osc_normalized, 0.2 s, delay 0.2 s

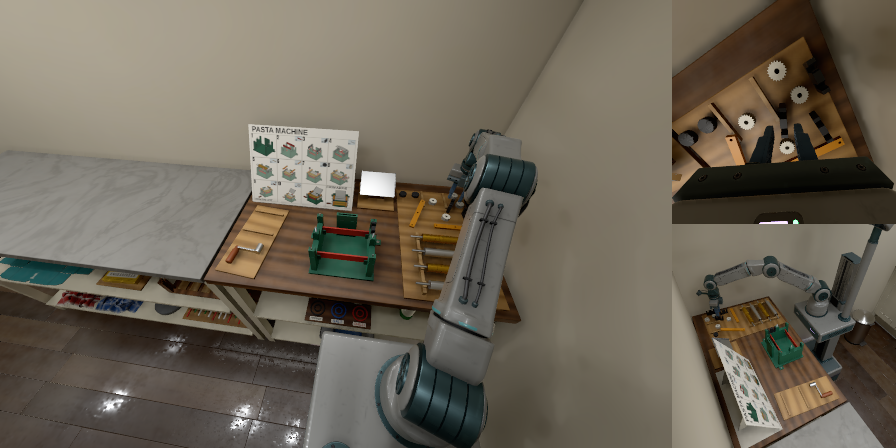R 703 -203 77, 0 0 -100, -41 -91 0, 28. Base. Camera 0 161 657, 65 9 -75, 14 -99 0

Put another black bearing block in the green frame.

[0.000, 0.006, -0.075, 0.000, 0.000, 0.000, 0.50, 0.000, 0.000, 0.000]
